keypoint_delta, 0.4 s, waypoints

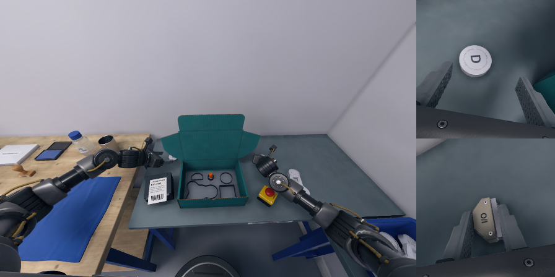R 316 643 513, 27 62 74, 94 1 -35, 31. L -232 600 481, 48 67 57, 77 0 -64, 81. Base. Camera 1524, 0 69 72, 100 0 0

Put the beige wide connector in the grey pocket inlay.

R491509504533500492509500490 L507523531499501501498500501 B500500500
